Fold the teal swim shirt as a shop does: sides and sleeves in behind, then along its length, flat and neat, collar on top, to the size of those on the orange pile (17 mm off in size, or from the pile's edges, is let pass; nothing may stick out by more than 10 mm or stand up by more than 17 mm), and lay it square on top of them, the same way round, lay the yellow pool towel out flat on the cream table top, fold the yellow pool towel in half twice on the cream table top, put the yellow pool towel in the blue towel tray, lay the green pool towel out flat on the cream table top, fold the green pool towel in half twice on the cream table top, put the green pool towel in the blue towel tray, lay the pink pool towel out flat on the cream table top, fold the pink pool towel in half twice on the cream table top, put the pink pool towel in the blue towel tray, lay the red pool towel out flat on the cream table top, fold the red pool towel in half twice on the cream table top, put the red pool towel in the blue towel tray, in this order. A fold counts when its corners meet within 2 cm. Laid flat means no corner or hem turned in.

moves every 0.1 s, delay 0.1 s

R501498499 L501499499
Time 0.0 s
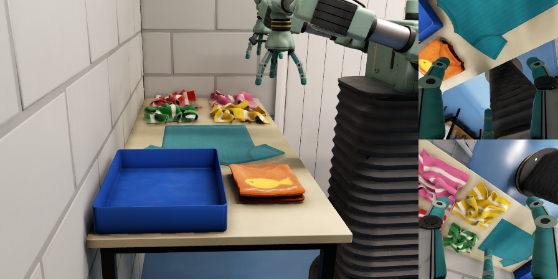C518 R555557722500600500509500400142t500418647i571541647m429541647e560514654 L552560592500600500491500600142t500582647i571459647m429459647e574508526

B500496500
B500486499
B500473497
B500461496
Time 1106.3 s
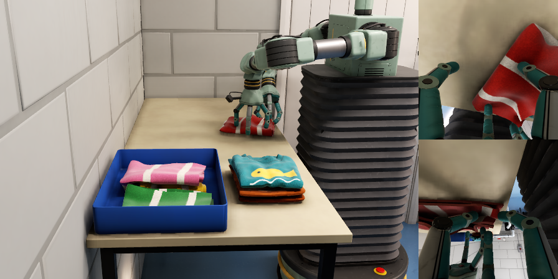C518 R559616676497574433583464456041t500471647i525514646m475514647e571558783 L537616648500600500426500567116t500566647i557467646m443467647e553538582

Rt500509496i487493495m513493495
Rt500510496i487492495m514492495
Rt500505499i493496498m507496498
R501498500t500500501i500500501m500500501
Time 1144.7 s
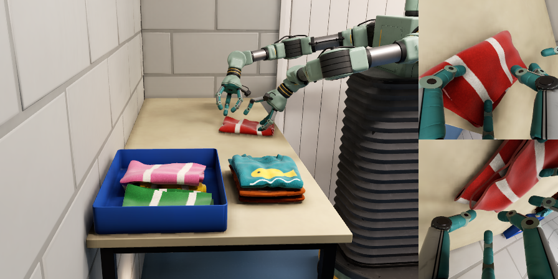C518 R515607683480577439506439421043t500468647i524514647m476514647e592551746 L545615665438578512424437515090t500553647i546473646m454474647e598548593

hold
R501498500
hold
hold
Lm498495500
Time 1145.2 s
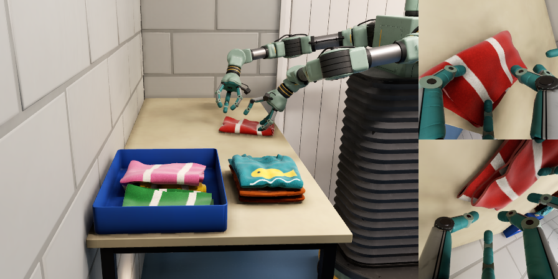C518 R515606684480577439506439421040t500472647i524514647m476514647e592550746 L545615665438577512424437515090t500553647i546474646m454474647e598548593

R502498500 L501502499t500496500i497500501m502499500
R502496503500499501500 L501500499t500491499i488506499m511506499
R501493507501498502500 L501498499t500498500i497501500m503501500
R501491512501497504500 L501495500t500489498i485507498m515508498
R502488516502497505500 L501491500t500502500i502497500m498498500
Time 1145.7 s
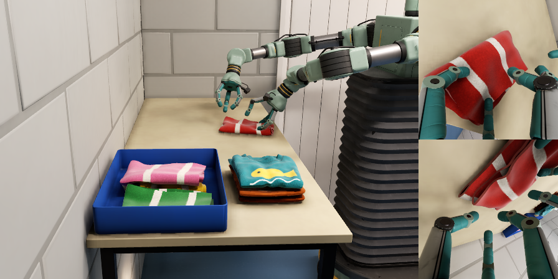C518 R515605685480577439508439421040t500472647i524514647m476514647e592550747 L545615665438578512424437515079t500548647i541478646m459477646e598547593

R504486519502496505500 L501488500i503497501m497497500
R506484521503495506500 L501486500i508494501m492494501
R507484523504493506500 L501486499i504498500m496497500
R509483524504492507500 L500485499i501500500m499500500
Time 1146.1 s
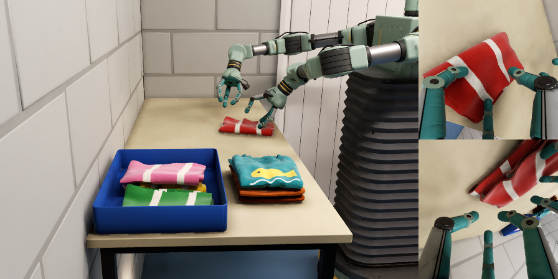C518 R515601692479577440515442420040t500472647i524514647m476514647e593548752 L545612665438578512424437515083t500549646i543475647m457475647e598546592

R513482527505491508500 L495484500
R518482529506491509500 L489484502
R522482528506491509500 L482485503
R525484526506490509500 L478488504
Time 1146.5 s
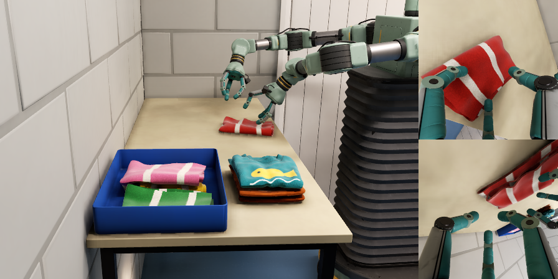C518 R519596701477578442528448419040t500472647i524514647m476514647e597544761 L543608665438578512424437515084t500549646i543475647m457475646e597543592

R525485523506491508500 L475491504
R524486520506491507500 L474495504
R523488518505492507500 L473497504500500501500
R522489516505493506500 L472499505500499501500
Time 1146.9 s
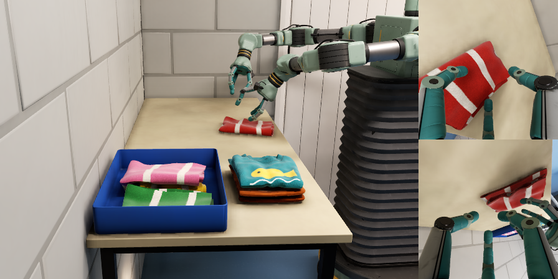C518 R526592708476580445540457419040t500472647i524514647m476514647e603541772 L534605667438578512424437515083t500549646i543475647m457475646e597542596

R521491515504493506500 L471500505500499502500
R520491513504494505500 L471501506500499502500
R519493511504494504500 L472502505500499502500
R518494508503495504500 L472502506501498503500
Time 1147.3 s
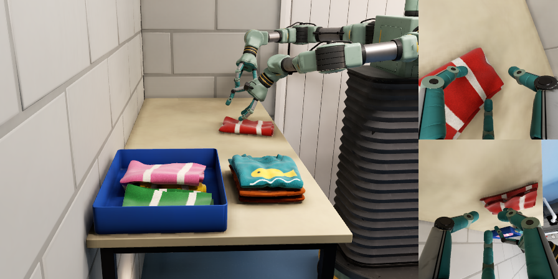C518 R533589713474581447548463421040t500472647i524514647m476514647e609539779 L525606669437577512424436514083t500549646i543475647m457475646e596544601

R516495506503496503500 L474502505
R514496504502497503500 L476503505
R512496503 L479503504500499502500
R510497501501498501500 L482502504500499502500
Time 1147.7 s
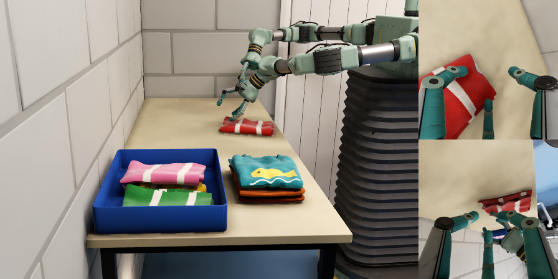C518 R537588715474581448553468422040t500472647i524514647m476514647e613538783 L516607671436576511425435513083t500549646i543475647m457475646e596547608

R507498500 L489501502
R505498499
hold
hold
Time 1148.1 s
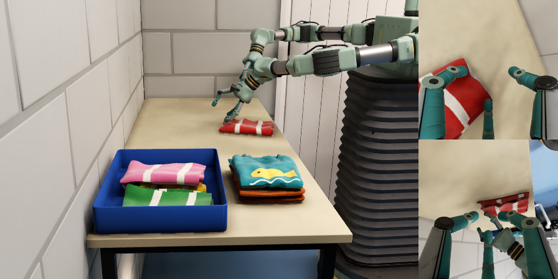C518 R539588716474582448554468422040t500472647i524514647m476514647e614538784 L512608672434575510426434512083t500549646i543475647m457475646e596549613

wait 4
L502498499
hold
hold
L499500500
L496503500
L496507500
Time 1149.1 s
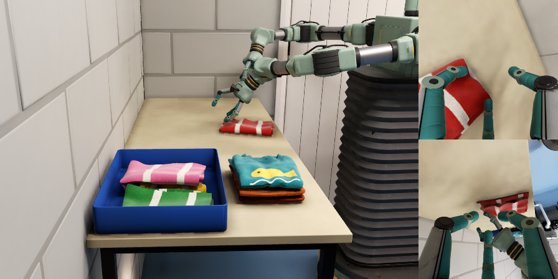C518 R539588716474582448554468422040t500472647i524514647m476514647e614538785 L512608672434575510426433512083t500549646i543475647m457475646e596549614

L498509499
L500510499
L502510500
L502509499
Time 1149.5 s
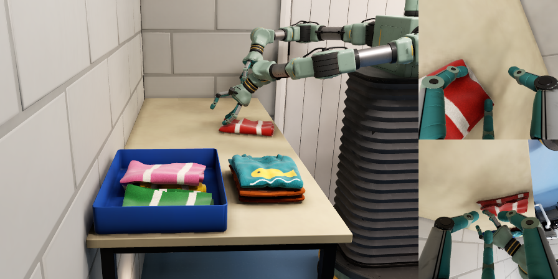C518 R539588716474582448554468422040t500472647i524514647m476514647e614538785 L510612672434575510426433512083t500549646i543475647m457475646e597551616

L502508499
L502505499
L502503499
hold
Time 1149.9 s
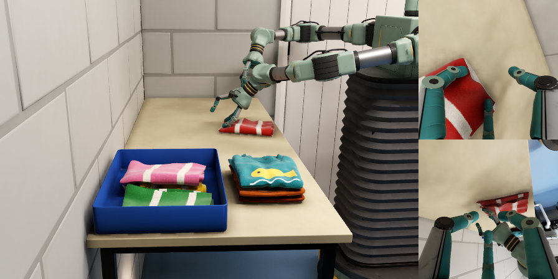C518 R539588716474582448554468422040t500472647i524514647m476514647e614538785 L510614672434575510426433512083t500549646i543476647m457476646e597553617

hold
Lm501499500
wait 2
L501500499i499499500
L501502499m500498501
L501504499
